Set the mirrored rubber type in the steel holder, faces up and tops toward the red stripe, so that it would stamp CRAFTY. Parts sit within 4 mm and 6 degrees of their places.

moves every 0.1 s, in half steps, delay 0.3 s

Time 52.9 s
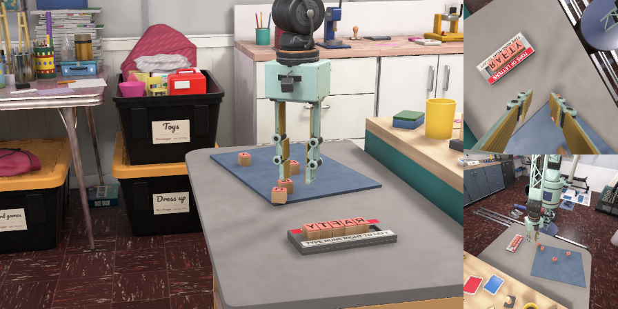C517 R535603560501600499413501548048e490411547

R496508507503496503500
R500504500
R502502499
hold
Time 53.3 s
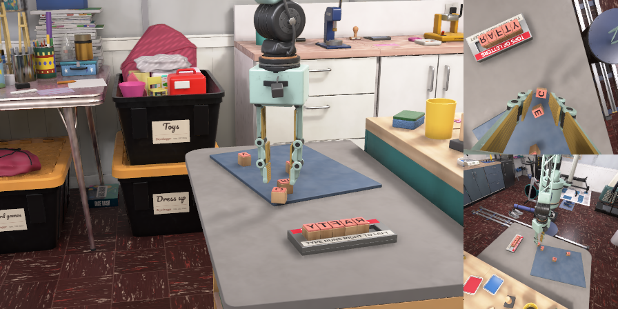C517 R526608571501600499403501526048e488413555

hold
hold
R500506500
R500514500
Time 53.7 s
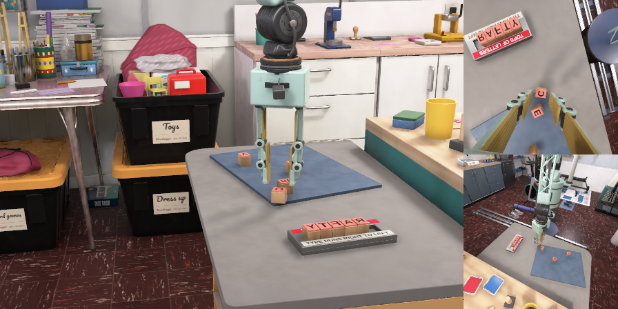C517 R526609571500600500403500525048e488414554

R500524500
R500528500
R500526500
R500520500499500498478
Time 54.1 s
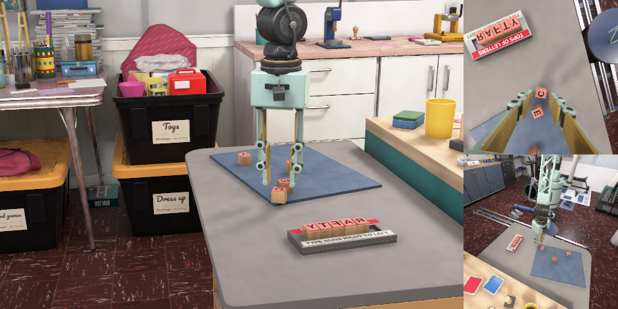C517 R526610571500600500403500526048e489415555

R500512500
R500506500
R500502500
hold
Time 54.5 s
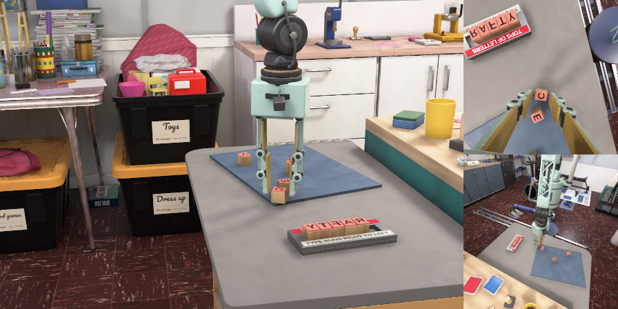C517 R526615571500600500403500526048e491419555

hold
hold
hold
R501490498
